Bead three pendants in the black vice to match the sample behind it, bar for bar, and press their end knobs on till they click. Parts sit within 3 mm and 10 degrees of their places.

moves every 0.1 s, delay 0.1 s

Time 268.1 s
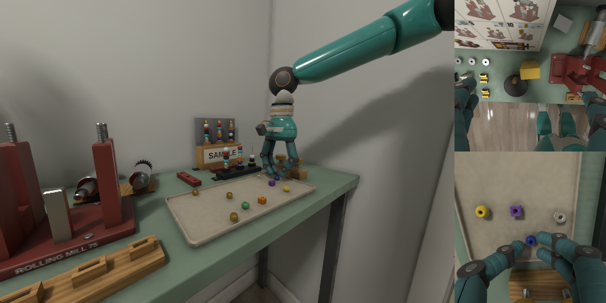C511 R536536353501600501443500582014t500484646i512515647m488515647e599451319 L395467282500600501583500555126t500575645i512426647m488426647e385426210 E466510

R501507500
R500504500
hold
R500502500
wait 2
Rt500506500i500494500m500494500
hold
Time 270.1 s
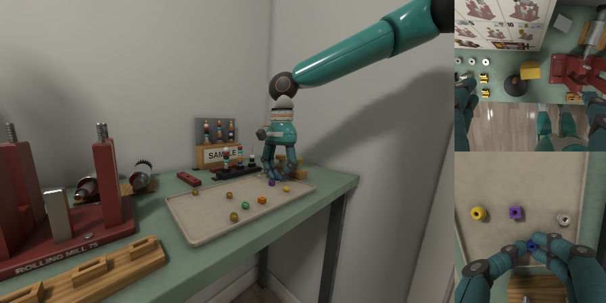C511 R536537353500600500443500582004t500489646i512510647m488509647e599451320 L395467282500600501583500555126t500575645i512426647m488426647e385426210 E466510

R497474505
R494466511
R491462518
R487464525e483489509
R484469530
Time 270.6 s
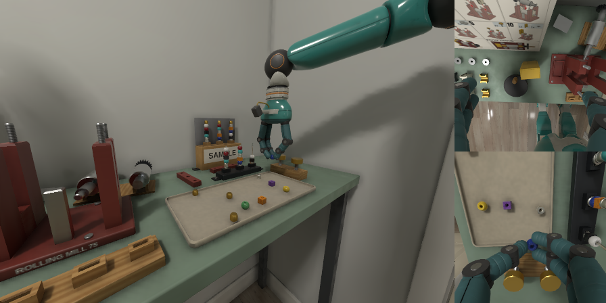C511 R533519361500600500443500582003t500489646i512510647m488509647e596448321 L395467282500600501583500555126t500575645i512426647m488426647e385426210 E466510

R482475535
R481483537
R482491534
R486497527
R492500515
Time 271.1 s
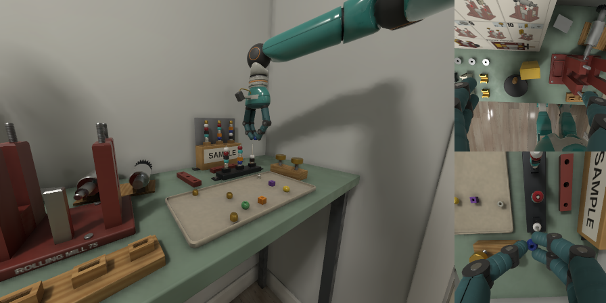C511 R523511378500600500443500582003t500489646i512510647m488509647e580446329 L394467282500600501584500555126t500575645i512426647m488426647e385426210 E466510

hold
hold
hold
R500504497
R500508494
